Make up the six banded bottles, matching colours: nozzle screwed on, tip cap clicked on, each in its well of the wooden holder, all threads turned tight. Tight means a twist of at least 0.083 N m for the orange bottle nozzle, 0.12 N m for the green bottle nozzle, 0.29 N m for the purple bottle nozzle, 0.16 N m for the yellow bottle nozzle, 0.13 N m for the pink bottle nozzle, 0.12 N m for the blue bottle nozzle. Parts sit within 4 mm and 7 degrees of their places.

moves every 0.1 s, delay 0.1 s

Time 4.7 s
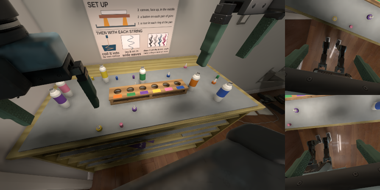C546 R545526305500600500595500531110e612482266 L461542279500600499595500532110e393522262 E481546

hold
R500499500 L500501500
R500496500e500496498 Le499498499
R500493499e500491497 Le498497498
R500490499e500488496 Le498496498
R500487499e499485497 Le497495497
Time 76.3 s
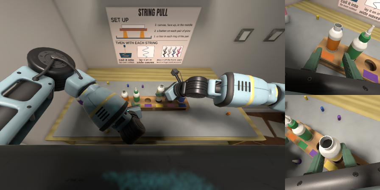C549 R525607344450571551572500570037e621554284 L478612328476546586596500527050e433543311 E500550

hold
R501504499
R502507499
R502507499
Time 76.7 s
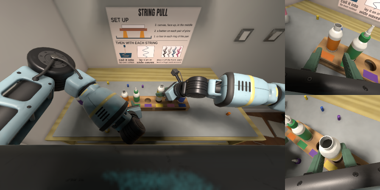C549 R525607344450571550571500570037e621554284 L478612328476546586596500527050e433543311 E500550

R501506500
R500507500
R500510500
R500514500
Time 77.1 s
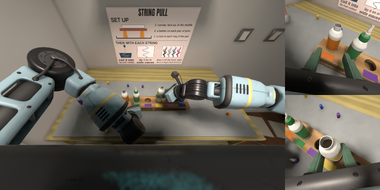C549 R525611344450571550571500570037e621555284 L478612328476546586596500527050e433543311 E500550

R500517500
R500516500
R500512500
R500506500
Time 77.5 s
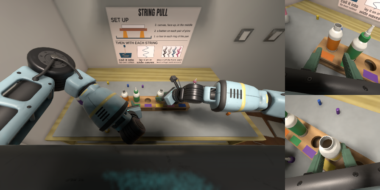C549 R525617344450571550571500570037e620559284 L478612328476546586596500527050e433543311 E500550

hold
R500501500
hold
R500501500500500500514
hold
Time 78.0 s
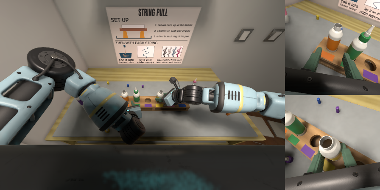C549 R525619344450571550571500570037e620560284 L478612328476546586596500527050e433543311 E500550

hold
hold
R500498500
R500492500
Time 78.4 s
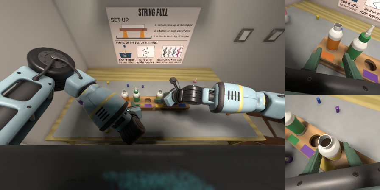C549 R525619344450571550571500570051e620560284 L478612328476546586596500527050e433543311 E500550

R500483500
R500470500
R501461500e504475501
R504462499500499498500
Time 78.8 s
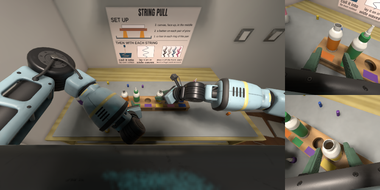C549 R525611344450570551571500570051e621557284 L478612328476546586596500527050e433543311 E500550

R509469499500496496495
R523481500502491490500
R539493500504485485495
R549498500504481482495e517478478
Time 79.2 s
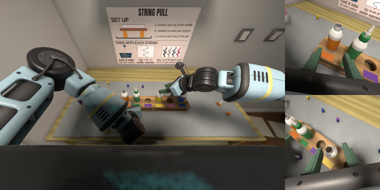C549 R531598343453574548566494575046e624546281 L478612328476546586596500527050e434543311 E500550

R553499499503479480500e516480478
R554499500503477479495e514488479
R556502499502476480500e513495480 L500501500
R557505500502475481500
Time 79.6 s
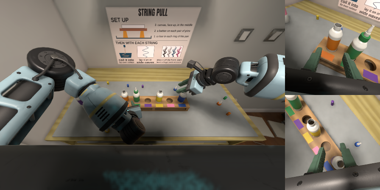C549 R553597343462584539536475590036e631539272 L478612328476546586596500527050e433543311 E500550

R558516500501473481500
R559521500500472482500
R559525500499472483500
R559526500498472483500e502503496
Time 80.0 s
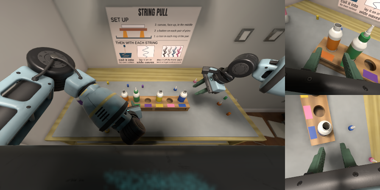C549 R578602342473593526492471595036e635540264 L478611328476546586596500527050e433543311 E500550

R558524499497471484500e500501499
R559523500496470486500e499503501
R558525500495471487500e498506504
R554523500495473488500e497505507
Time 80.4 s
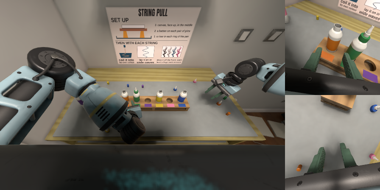C549 R604613342486598512447482583036e636542264 L478612328476545586596500527050e434543311 E500550

R547519500495476490500e496504508
R536514500496481493500e496504507
R524510500497487496500e497504504
R514506500498493497500e498502503
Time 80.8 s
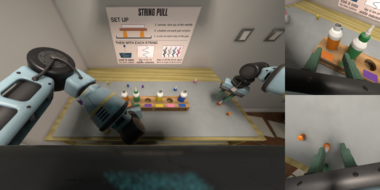C549 R625621341498600502420497560036e634544267 L478611328476546586596500527050e433543311 E500550

Re499500502
hold
hold
R500500500
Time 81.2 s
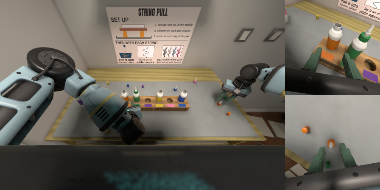C549 R628623341500600500416500555036e634544268 L478612328476546586596500527050e433543311 E500550

R501501500 L500500501
R502506500 L498502506e503492499
R504512500 L496503513e504485499
R503519500 L494505520e499487499
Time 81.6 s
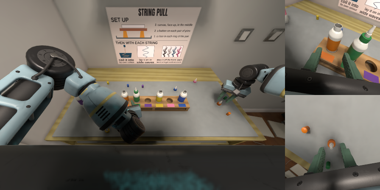C549 R629625341500600500417500555036e634545268 L478612330476545586596500527050e434542311 E500550

R502524500 L493507524
R501520501 L492506526
R500515501 L493506523
R500509500 L495504516
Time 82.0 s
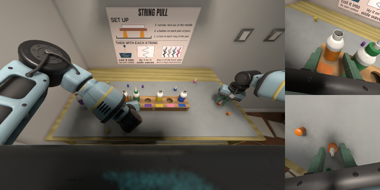C549 R630633341500600499417501555036e632548270 L475615340476545586596500527050e432539311 E500550

R500505500501500500496 L497502510500501500496
hold
R500500499500500500496 L500500501500500500496
L500500500500500500496
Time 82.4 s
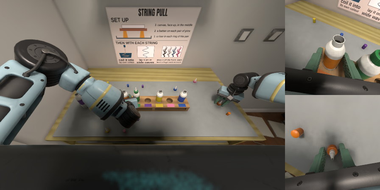C549 R630635341500600500416500555028e632549271 L474616344477545586597500526044e430538311 E500550

R500500500500500500496 L500500500500500500496
L500500500500500500496
R500500500500500500496 L500500500500500500496
L500500500500500500496
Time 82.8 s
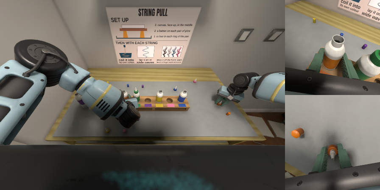C549 R630635341500600500416500555024e632549270 L474616344477545586597500526038e430538311 E500550

R500500500500500500496
R500500500500500500505 L500500500500500500496
R499499500 L500500500500500500505
R496493500500499500500
R491486500500497500500
R480481500500494500500
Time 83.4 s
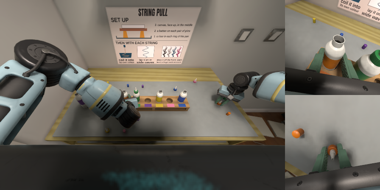C549 R629633341500600500416500554023e632549270 L474616344477545586597500526037e430538311 E500550

R468477500500492500500
R457473500500489500500e498487504
R451472500500487500500e495486508
R449472499499487500500e493487510
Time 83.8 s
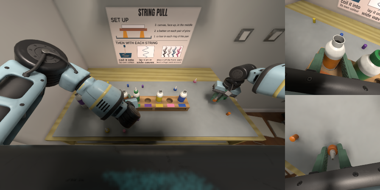C549 R613623341500600501409500542023e632544270 L474616344477545586597500526037e430538311 E500550

R448470499499487500500e491488513
R449471499499486500500e489488515
R449471500500486501500e486487517
R447470500500486501500
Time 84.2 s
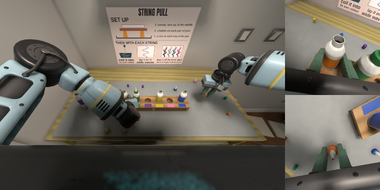C549 R591610341500600500403500523023e629539275 L474615344477545586597500526037e430538311 E500550

R448472499500487500500
R447479499500487500500
R444483500500486500500e472489525
R442489500499485500500e468490527
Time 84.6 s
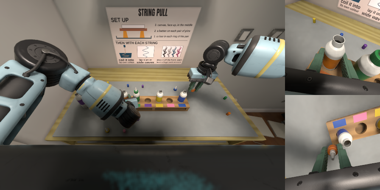C549 R568599342500600500400500502023e621534284 L474616344477545586597500526037e430538311 E500550

R442493500500485500500e466494526
R441496500500484501500e463496525
R441492501500484501500e460494523
R441494500500485500500e457497522
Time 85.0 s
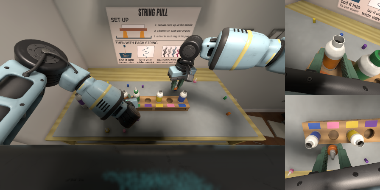C549 R542596343500600500402500479023e606531296 L474616344477545586597500526037e430538311 E500550

R441495499500485500500e455499520
R440494500500485501500e452498517
R441495500500485501500e450499514
R441494500501485500500e449500511
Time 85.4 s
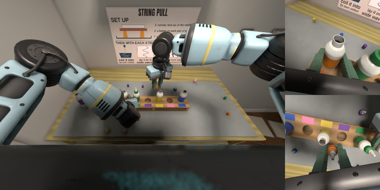C549 R516594343500600500409500457023e585530305 L474616344477545586597500526037e430538311 E500550

R441495500500485500500e446502508
R441498500500485501500e445506505
R443501500500485501500e446506500
R451508500500487500500e450509497
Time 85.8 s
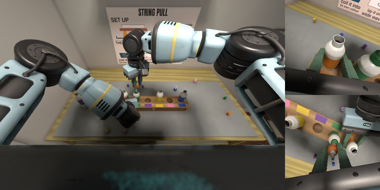C549 R490592343500600500422500438023e562530309 L474616344477545586597500526037e430538311 E500550

R460510500501490500500e458510496
R472509500501493501500e471509496
R483507500500495501500e482506497
R492502501
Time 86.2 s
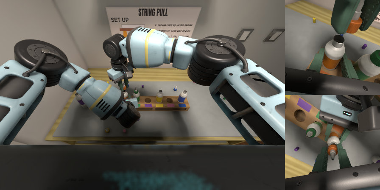C549 R475595343500600500431500427023e543535307 L474616344477545586597500526037e430538311 E500550

hold
R500500500
hold
R500501500
R501506501
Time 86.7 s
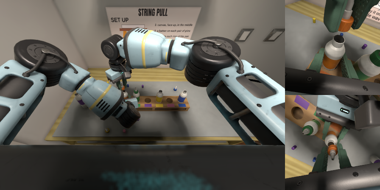C549 R473596343500600500432500427023e541535307 L474616344477545586597500526037e430538311 E500550

R502511502
R502512502
R501510501
R500508500
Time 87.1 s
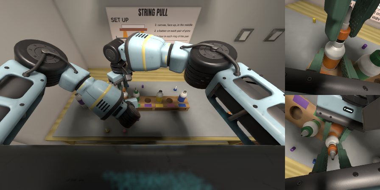C549 R474600344500600500432500427023e541537307 L474616344477545586597500526037e430538311 E500550

R500506499
R500503500
R500503500
L500500500
hold
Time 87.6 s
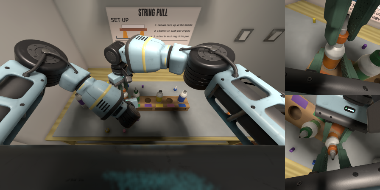C549 R474602344500600500432500427023e541539307 L474616344477545586597500526037e430538311 E500550

R500502500
R500500500
R501498500
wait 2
R500502499
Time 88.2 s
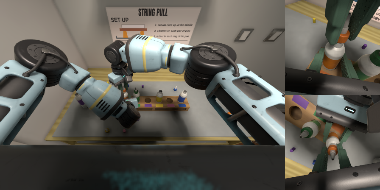C549 R474601344500600500432500427023e542538307 L474616344477545586597500526037e430538311 E500550

R500504499
R500504500
hold
hold
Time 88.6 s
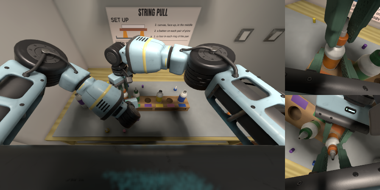C549 R474602344500600500432500427023e542539307 L474616344477545586597500526037e430538311 E500550

hold
Le495507500
Le486518499
L500501500e480525498
Le479528497
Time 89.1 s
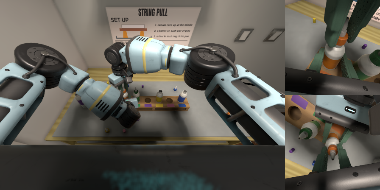C549 R474602344500600500432500427023e542539307 L474616344477545586597500526037e427542311 E500550

Le481528496
Le486522496
hold
hold
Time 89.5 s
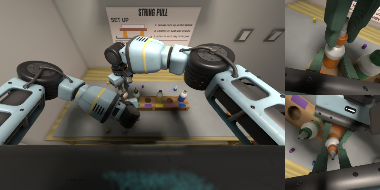C549 R474602344500600500432500427023e542539307 L474616344477545586596500526037e419553309 E500550

hold
R500503500
R499504500500504500500
R499503500500523500500
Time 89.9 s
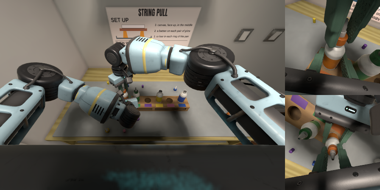C549 R474603344500600500432500427023e542539307 L474616344477545586596500526037e419553309 E500550

R499502500500543499500e499496499
R499502500500552499500
R499502500499555499500
R500502500499555499500e498497499
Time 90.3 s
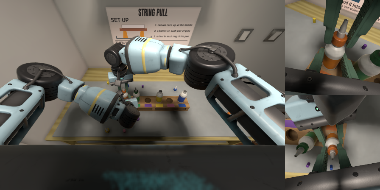C549 R474603344500600500402500480023e541538307 L474616344477545586596499526037e419553309 E500550

R500502500499555499500
R500502500499554499500e498496499
R500502500499554499500
R500502500499555499500
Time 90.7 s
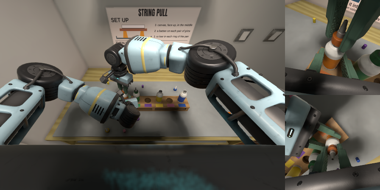C549 R474603344499600500419499558023e541537307 L474616344477545586596499526037e419553309 E500550

R500503500499555498500e496496498
R500503500499554498500
R500503500499555499500e496496499
R500503500499555499500
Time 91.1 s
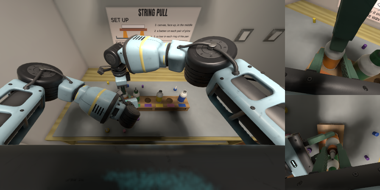C549 R474603344500600501487499599023e540535307 L474616344477545586596499526037e419553309 E500550

R500503500498554499500e496496498
R500503500498554499500
R500503500499554499500
R501503500499555499500e499495498
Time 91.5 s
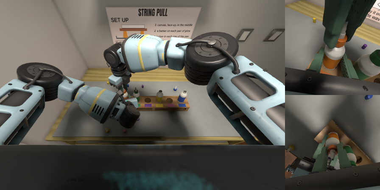C549 R474603345500600500563499578023e538533306 L474616344477545586596499526037e419553309 E500550

R501503500499555500500
R501503499499554499500
R501503499499555499500e496495498
R500503499499555499500
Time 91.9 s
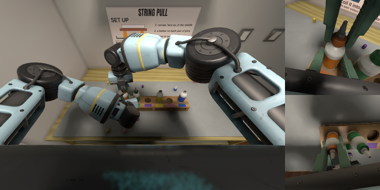C549 R474603345500600500600500508023e538531305 L474616344477545586596499526037e419553309 E500550

R500503499499554499500e496494498
R501503499499554499500
R501504499499554499500e496493497
R501504499499554499500e494492496
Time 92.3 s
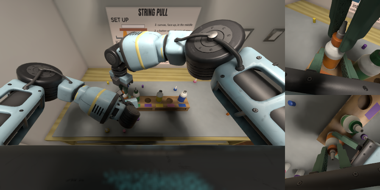C549 R474603344500600500574501433023e537527304 L474616344477545586596499526037e419553309 E500550

R500504498499554499500e494493496
R500504498499553498500
R500504498499550498500e498501499
R500504499499532499500
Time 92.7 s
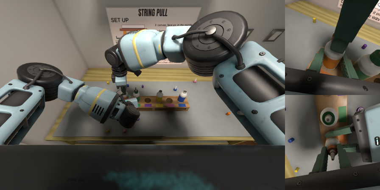C549 R474603345500600501504501400023e535524303 L474616344477545586596499526037e419553309 E500550

R501504499499513500500
hold
R500504499
R500500500500500500500
hold
